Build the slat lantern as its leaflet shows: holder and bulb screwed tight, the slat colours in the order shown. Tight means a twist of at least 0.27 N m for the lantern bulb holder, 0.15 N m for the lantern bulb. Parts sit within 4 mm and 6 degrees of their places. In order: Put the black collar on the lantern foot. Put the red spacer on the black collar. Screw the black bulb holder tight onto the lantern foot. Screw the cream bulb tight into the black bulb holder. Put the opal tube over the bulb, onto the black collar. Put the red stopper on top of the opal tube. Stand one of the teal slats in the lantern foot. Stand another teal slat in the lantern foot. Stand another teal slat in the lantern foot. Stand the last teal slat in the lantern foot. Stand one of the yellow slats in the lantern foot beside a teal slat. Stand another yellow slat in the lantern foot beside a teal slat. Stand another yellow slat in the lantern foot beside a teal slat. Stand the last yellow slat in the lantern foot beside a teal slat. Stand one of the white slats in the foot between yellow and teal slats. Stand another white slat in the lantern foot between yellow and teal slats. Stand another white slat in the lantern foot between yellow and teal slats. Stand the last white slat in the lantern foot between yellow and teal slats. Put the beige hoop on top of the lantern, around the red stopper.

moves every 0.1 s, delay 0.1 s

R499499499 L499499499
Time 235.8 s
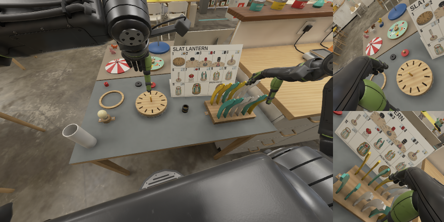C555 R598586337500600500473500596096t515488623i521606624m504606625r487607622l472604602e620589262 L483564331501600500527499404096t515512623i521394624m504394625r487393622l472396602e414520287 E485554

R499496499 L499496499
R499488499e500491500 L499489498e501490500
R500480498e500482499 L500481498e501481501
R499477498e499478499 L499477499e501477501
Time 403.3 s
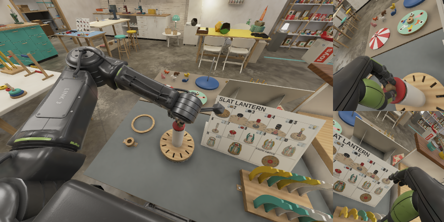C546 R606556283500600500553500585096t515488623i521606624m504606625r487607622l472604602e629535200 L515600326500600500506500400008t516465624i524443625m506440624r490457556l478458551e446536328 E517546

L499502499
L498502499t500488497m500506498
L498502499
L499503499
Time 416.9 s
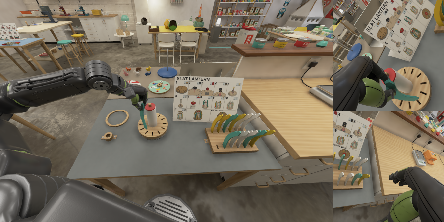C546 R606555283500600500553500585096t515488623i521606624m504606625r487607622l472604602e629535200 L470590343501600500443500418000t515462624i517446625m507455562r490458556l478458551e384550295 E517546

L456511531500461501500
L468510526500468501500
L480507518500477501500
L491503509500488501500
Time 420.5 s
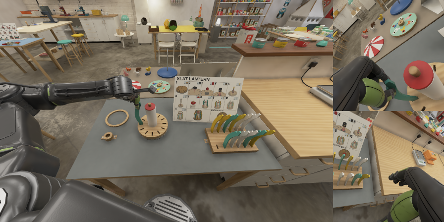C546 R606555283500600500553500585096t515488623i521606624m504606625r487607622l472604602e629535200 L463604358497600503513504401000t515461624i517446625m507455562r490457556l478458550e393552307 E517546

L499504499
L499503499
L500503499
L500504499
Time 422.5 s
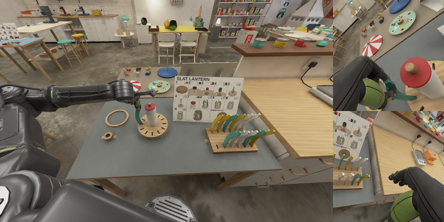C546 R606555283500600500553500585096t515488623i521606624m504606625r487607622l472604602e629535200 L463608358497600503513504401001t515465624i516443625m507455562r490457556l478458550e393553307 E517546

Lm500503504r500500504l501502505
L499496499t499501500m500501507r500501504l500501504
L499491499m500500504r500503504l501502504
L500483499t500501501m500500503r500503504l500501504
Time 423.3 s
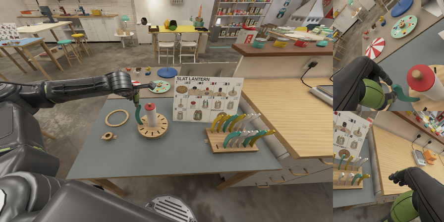C546 R606555283500600500553500585096t515488623i521606624m504606625r487607622l472604602e629535200 L463598358497600503511504401006t515468625i515439625m507456571r490460565l479461559e394551307 E517546

L537474489500518500500e514487512
L545478487499521500500m500500501e520488516
L549482485499522500500e525489518
L551487484499522500500e526490518
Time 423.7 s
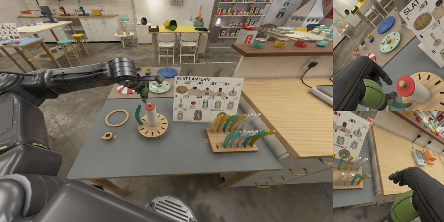C546 R606555283500600500553500585096t515488623i521606624m504606625r487607622l472604602e629535200 L478587354498600503487503401007t515469625i516438625m506456574r490460566l478461559e400546312 E517546

L552491483500522499500
L552494482500521499500
L552497482500520499500
L552500482499519500500
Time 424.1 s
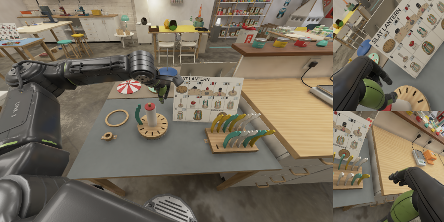C546 R606555283500600500553500585096t515488623i521606624m504606625r487607622l472604602e629535200 L501583347499600503455502411007t515469625i516438625m506456574r490460566l478461559e413542320 E517546

L552502483499519500500e538496514
L552503483500519499500
L551504482500519499500
L551506482500519500500
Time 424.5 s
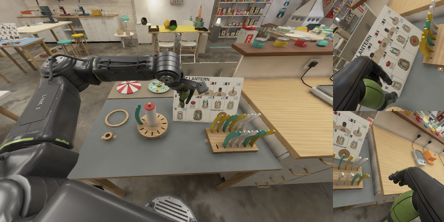C546 R606555283500600500553500585096t515488623i521606624m504606625r487607622l472604602e629535200 L524584339500600502431501427007t515469625i516438625m506456574r490460566l478461559e430541326 E517546

L550507482500519500500
L550509482500519499500e544505503
L550510483500520499500
L550511483500520500500
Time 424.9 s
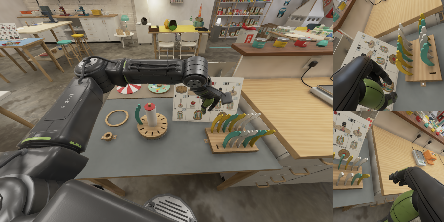C546 R606555283500600500553500585096t515488623i521606624m504606625r487607622l472604602e628534200 L547587331500600501413500450007t515469625i516438625m506456574r490460566l478461559e449543329 E517546

L549512483500519499500
L547512484500519499500
L543512485500518500500
L535511488500515500500
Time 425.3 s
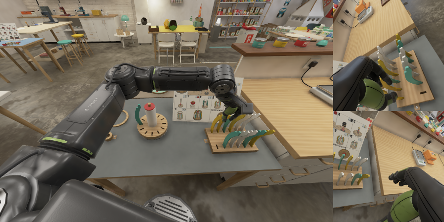C546 R606555283500600500553500585096t515488623i521606624m504606625r487607622l472604602e628534200 L569593324500600500402500478007t515469625i516438625m506456574r490460566l478461559e468549327 E517546

L523507492500510499500e526505491
L512503496500506499500
hold
L499499499
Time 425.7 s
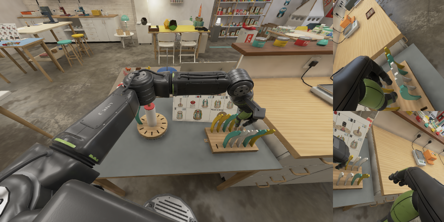C546 R605554283500600500553500585096t515488623i521606624m504606625r487607622l472604602e628534200 L580596320499600500400499495007t515469625i516438625m506456574r490460566l478461559e480551323 E517546

hold
hold
L498503499
L497508498
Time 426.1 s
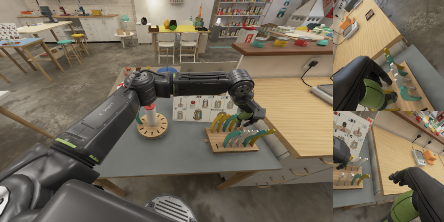C546 R606554283500600500553500585096t515488623i521606624m504606625r487607622l472604602e628534200 L581596320500600500400500495007t515469625i516438625m506456574r490460566l478461559e480551323 E517546

L497515498
L497520499
L498522499500501499500
L499521499
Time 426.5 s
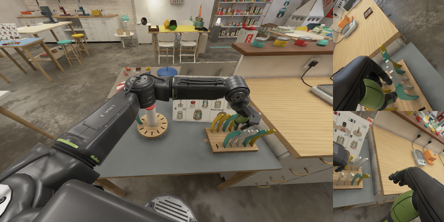C546 R606554283500600500553500585096t515488623i521606624m504606625r487607622l472604602e628534200 L580602319500600500400500495007t515469625i516438625m506456574r490460566l478461559e479555324 E517546

L499517499
L499510499t500494500i500505500
L499504499
L499500499500499500500t500494500i500505500
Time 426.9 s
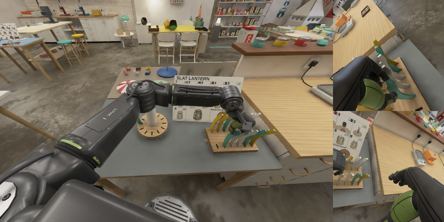C546 R606554283500600500553500585096t515488623i521606624m504606625r487607622l472604602e628534200 L580610319500600500400500496006t515468625i516438625m506456574r490460566l478461559e479560324 E517546

Lt500494500i501505500
Lt500495500i501505500
L498498500501501500500t500497500i500503500
Lt501495498i501505498
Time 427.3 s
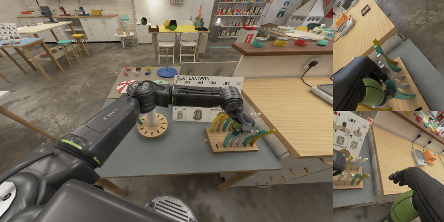C546 R606554283500600500553500585096t515488623i521606624m504606625r487607622l472604602e628534200 L580610319500600500400500495000t515462625i516443626m506456574r490460566l478461559e479560324 E517546

L498499499500500500500t501490496i501510496m500500497r500500497l501500498
L499499499t501487495i502512495
L499498499m500500497r500500497l501499497
L499493499t501487495i502512495m500500497r500500497l501500497
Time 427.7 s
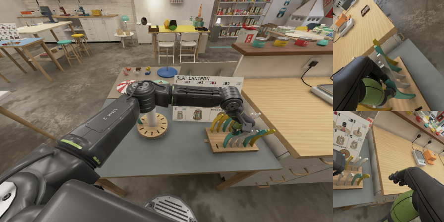C546 R606554283500600500553500585096t515488623i521606624m504606625r487607622l472604602e628534200 L580610319500600500400500496000t515461625i516445625m506456571r490460563l479461558e479560324 E517546

L498486499m500500497r500500497
L496478500m500500497r500500497l500500498
L493472501500499500500e496483502
L481472504500497500500i502512496m500500497r500499497l500500498e484482506
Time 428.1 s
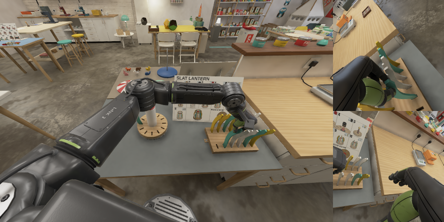C546 R605554283500600500553500585096t515488623i521606624m504606625r487607622l472604602e628534200 L580605319500600500400500495000t515461624i516445625m506456569r490460560l479461555e479557324 E517546

L467476509500495500500e470486510
L456482515499494500500m500500497l500499498e461490511
L450485519499494500500m500500497r499499498
L447487522500495500500
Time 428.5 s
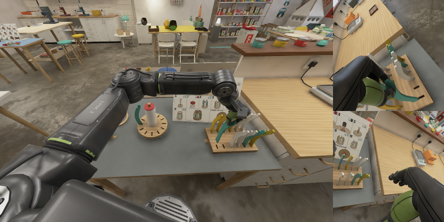C546 R605555283500600500553500585096t515488623i521606624m504606625r487607622l472604602e628534200 L567595323500600500401500489000t515460624i516445626m506456566r491459558l479460553e466551328 E517546

L448488524500496500500
L449491526499497501500t502488496i502513495m500499499r500499499l500499499
L450493528499497501500e458498498
L451494530e457498495
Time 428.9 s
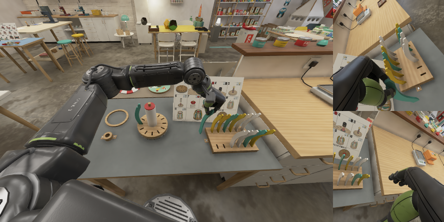C546 R606554283500600500553500585096t515488623i521606624m504606625r487607622l472604602e628534200 L546590334500600500402501482000t515460624i516445626m506455563r490458556l478459552e446550330 E517546

L452494532
L452496533
L453496534500501500500
L454499535
